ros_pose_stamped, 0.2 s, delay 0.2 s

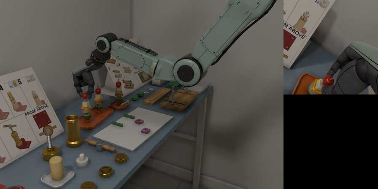R 765 4 145, 0 0 -100, 99 -10 0, 13, tips 19 32 148, 21 75 150, 8 54 76, -13 52 68. Camera 38 876 577, 43 -83 -36, -89 -46 0
pose: {position: {x: 0.7650, y: 0.0037, z: 0.1448}, orientation: {x: -0.743, y: -0.670, z: 0.001, w: 0.002}}
gripper: {position: 0.0131}
thumb: {thumb_x: 0.0194, thumb_y: 0.0325, thumb_z: 0.1484}
index: {index_x: 0.0208, index_y: 0.0752, index_z: 0.1501}
middle: {middle_x: 0.0085, middle_y: 0.0540, middle_z: 0.0758}
ring: {ring_x: -0.0134, ring_y: 0.0521, ring_z: 0.0676}

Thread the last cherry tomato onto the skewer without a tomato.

pose: {position: {x: 0.7659, y: 0.0037, z: 0.1320}, orientation: {x: -0.743, y: -0.670, z: 0.000, w: 0.001}}
gripper: {position: 0.0000}
thumb: {thumb_x: 0.0199, thumb_y: 0.0408, thumb_z: 0.1466}
index: {index_x: 0.0216, index_y: 0.0682, index_z: 0.1480}
middle: {middle_x: 0.0084, middle_y: 0.0536, middle_z: 0.0760}
ring: {ring_x: -0.0134, ring_y: 0.0522, ring_z: 0.0676}
